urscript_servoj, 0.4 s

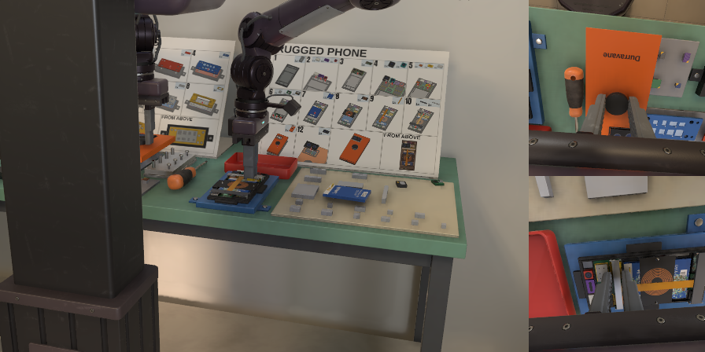R joints 64 18 -99 73 -67 -19 54, 459 -64 886, 0 0 -100, -100 1 0, 12. L joints 71 41 -100 102 -70 -19 149, 411 158 952, 0 0 -100, 0 100 0, 28. Torso joints 911. Base. Camera -723 -377 1283, 92 22 -31, 24 -97 2
servoj([1.1221, 0.3100, -1.7254, 1.2770, -1.1627, -0.3268, 0.9421]) # right
rq_move(227) # right
servoj([1.2432, 0.7106, -1.7472, 1.7727, -1.2272, -0.3263, 2.5992]) # left
rq_move(190) # left
set_torso([0.911])
set_base([0.000, 0.000, 0.0000])

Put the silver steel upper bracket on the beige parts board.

servoj([1.1233, 0.3054, -1.7248, 1.2697, -1.1645, -0.3239, 0.9402]) # right
rq_move(254) # right
rq_move(255) # left
set_base([0.000, 0.000, 0.0001])
